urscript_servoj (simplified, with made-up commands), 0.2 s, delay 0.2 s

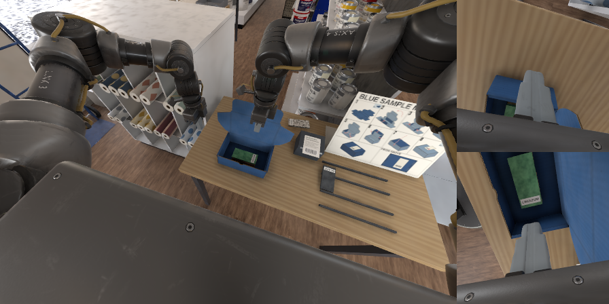R joints 107 -7 -110 82 -70 20 93, 512 38 242, 1 1 -100, 100 -5 1, 0. L joints 97 40 -111 103 -71 4 62, 513 288 163, -1 -5 -100, 100 -1 -1, 0. Torso joints 822. Base. Camera 115 22 684, 50 17 -85, 31 -95 0
right: servoj([1.8737, -0.1300, -1.9251, 1.4350, -1.2131, 0.3426, 1.6245])
right: rq_move(255)
left: servoj([1.6973, 0.6966, -1.9347, 1.7934, -1.2333, 0.0620, 1.0746])
left: rq_move(255)
set_torso([0.822])
set_base([0.000, 0.000, 0.0000])

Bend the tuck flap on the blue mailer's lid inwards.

right: servoj([2.0239, -0.1947, -2.1010, 1.1262, -1.1905, 0.6645, 1.3783])
left: servoj([1.6981, 0.6947, -1.9347, 1.7882, -1.2336, 0.0646, 1.0716])
set_base([0.000, 0.000, -0.0002])
